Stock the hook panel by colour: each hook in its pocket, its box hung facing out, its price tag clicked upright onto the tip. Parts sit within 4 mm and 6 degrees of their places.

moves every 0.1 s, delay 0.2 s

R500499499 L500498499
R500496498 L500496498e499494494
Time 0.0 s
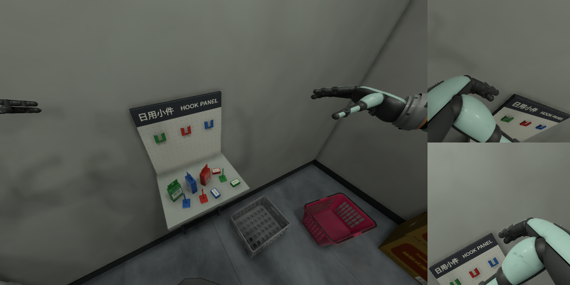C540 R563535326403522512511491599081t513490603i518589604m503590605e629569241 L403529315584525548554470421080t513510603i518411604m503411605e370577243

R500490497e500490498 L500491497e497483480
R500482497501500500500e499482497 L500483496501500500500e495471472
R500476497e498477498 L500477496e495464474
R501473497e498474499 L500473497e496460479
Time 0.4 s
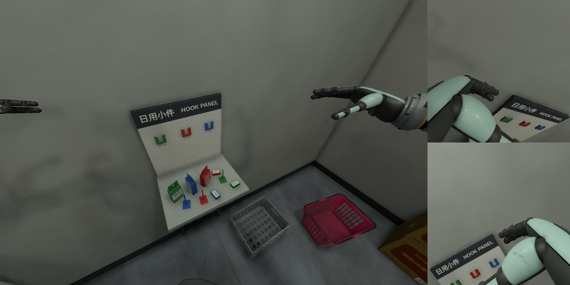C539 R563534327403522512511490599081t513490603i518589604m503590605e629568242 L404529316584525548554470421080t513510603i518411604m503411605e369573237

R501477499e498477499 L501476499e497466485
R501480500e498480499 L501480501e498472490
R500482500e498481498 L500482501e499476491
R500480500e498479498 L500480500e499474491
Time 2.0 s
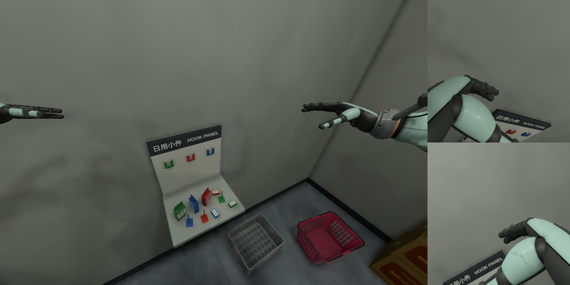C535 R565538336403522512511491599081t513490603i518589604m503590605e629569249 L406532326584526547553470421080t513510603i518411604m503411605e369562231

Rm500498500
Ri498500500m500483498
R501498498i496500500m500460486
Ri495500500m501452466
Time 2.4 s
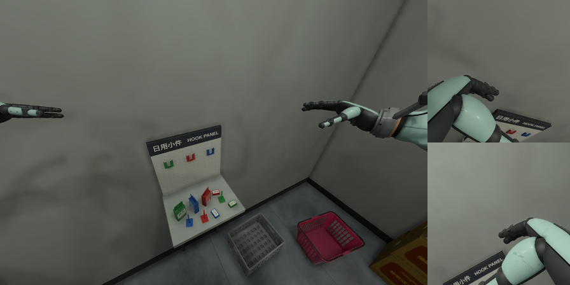C535 R565538336403522512511491599081t513490603i518589604m503586605e629569249 L406532326584526547553470421080t513510603i518411604m503411605e369562231

Rm502464461
Rm502484470
hold
Rm500499495
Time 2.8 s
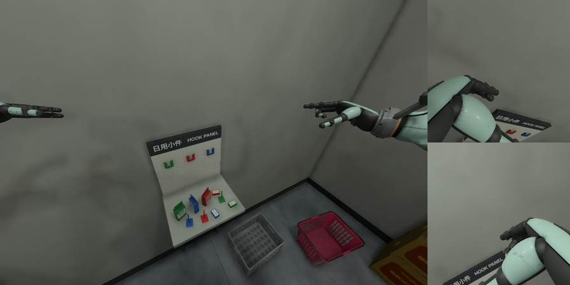C535 R565538336403522512511491599060t513490603i513587604m505537568e629569249 L406532326584525547553470421080t513510603i518411604m503411605e369562231

hold
R500498499500500501500
R498498499498500506500
R495497499495499513500
R494496499491498521500e497512500
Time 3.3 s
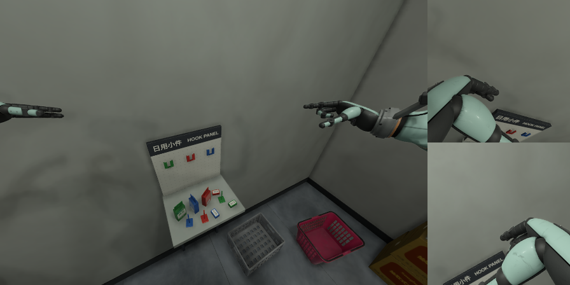C535 R565538336403520512511492599060t513489603i513587604m505537563e629570249 L406532326584525547553470421080t513510603i518411604m503411605e369562231

R494496500487498530500e496516499
R496495500483497538500e494523499
R500496501479496545500e492528498
R507498504475495553500e489532497
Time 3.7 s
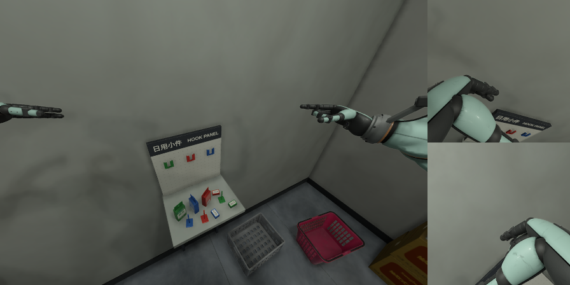C535 R563536336401492510509508599060t513489603i513587604m505537563e628575249 L406532326584525547553470421080t513510603i518411604m503411605e369562231

R515504507471494560500
R524513509468492565500
R531526511466491571500
R535541512465491576500
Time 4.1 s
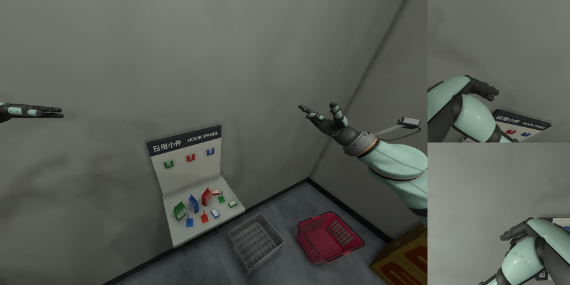C535 R568535340443421524473545585060t513489603i513587604m505537563e621593246 L406532326584526547553470421080t513510603i518411604m503411605e369562231

R535558510465491579500e474541481
R531573505466493582500e472539478
R522585498467496583500e470536476
R509593489469499582500e468533474
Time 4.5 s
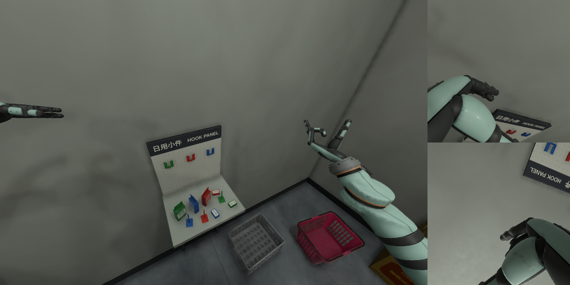C535 R586557346535434567420516557060t513489603i513587604m505537563e610611238 L406532326584525547553470421080t513510603i518411604m503411605e369562231

R496593480471502580500e467529473
R485589472472506576500e467525473
R475581465472510570500e467521474
R469569461473512564500e467517475
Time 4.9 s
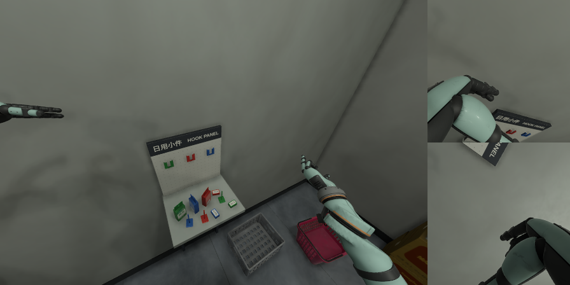C535 R589601340555538575445450566060t513489603i513587604m505537563e596624226 L406532326584525547553470421080t513510603i518411604m503411605e369562231

R466555461475513556500e469513477
R466543462477513548500e472509480
R468532465479513541500e475507482
R473524470481511533500e479505486
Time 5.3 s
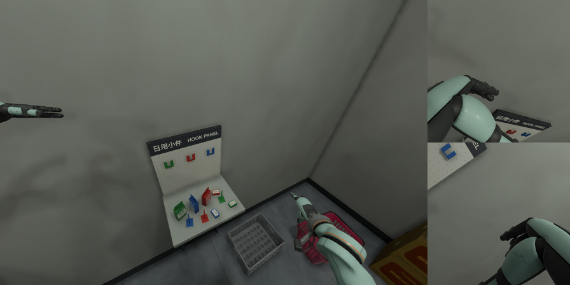C535 R573632322501591542508458590060t513489603i513587604m505537563e582630215 L406532326584525547553470421080t513510603i518411604m503411605e369562231

R478516476485509525500e483503489
R484510482489507518500e488502492
R491505489492504512500e493501496
R497501495e497500499
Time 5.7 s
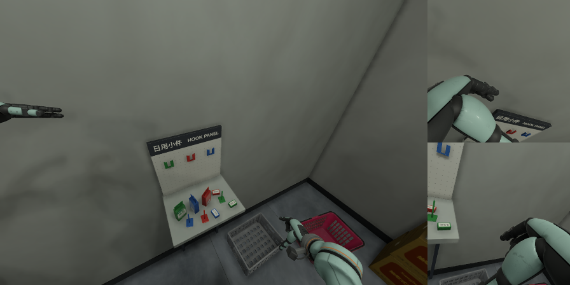C535 R560642309463590521535492593060t513489603i513587604m505537563e574632209 L406532326584525547553470421080t513510603i518411604m503411605e369562232

R500499499499500501500e499500500
hold
hold
hold
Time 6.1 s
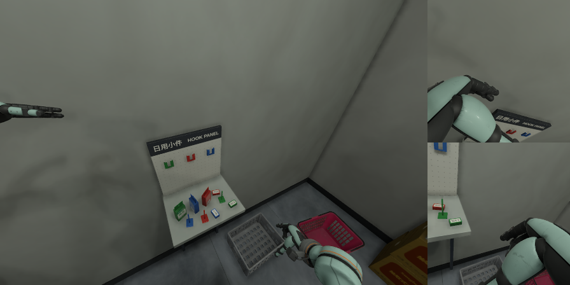C535 R557643307457588517538500593060t513489603i513587604m505537563e573632209 L406532326584525547553470421080t513510603i518411604m503411605e369562231

hold
R502499500
R503499500
hold
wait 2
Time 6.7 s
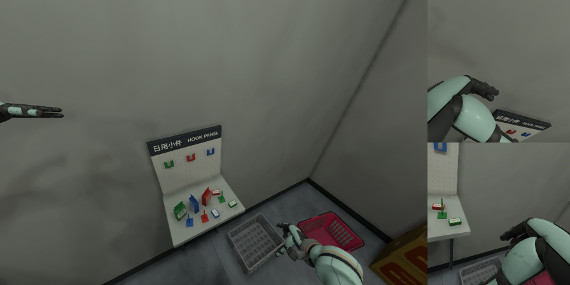C535 R558643307457588518537500593060t513489603i513587604m505537563e573632209 L406532326584525547553470421080t513510603i518411604m503411605e369562231

B500500503
R501498500 B501499511
B503499523
B504499535
B505498545
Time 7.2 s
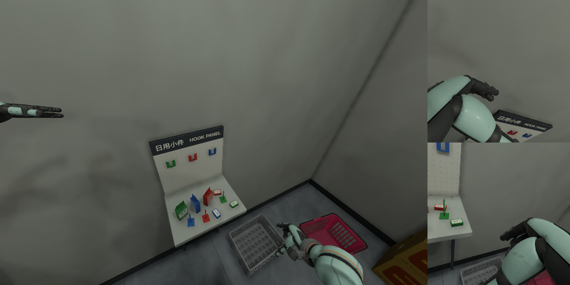C535 R558643307457588518537500593060t513489603i513587604m505537563e573632209 L406532326584525547553470421080t513510603i518411604m503411605e369562232

R501500501 B507497555
B508497563
B508498569
B509498572
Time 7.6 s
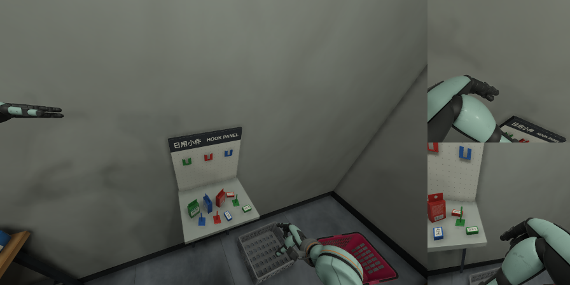C535 R558643307457588518537500593060t513489603i513587604m505537563e573632209 L406532326584525547553470421080t513510603i518411604m503411605e369562232

B509497575
B509497575
B509497573
B508497570
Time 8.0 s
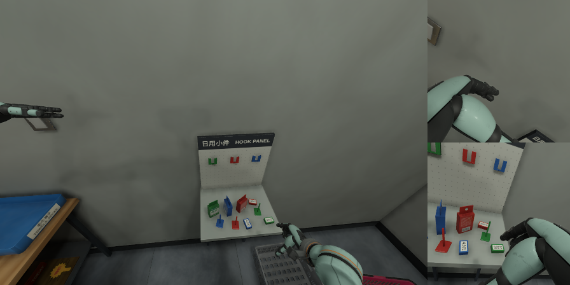C535 R558643307457588517537500593060t513489603i513587604m505537563e573632209 L406532326584525547553470421080t513510603i518411604m503411605e369562231

B507497564
B507498556
B506498547
B504498537
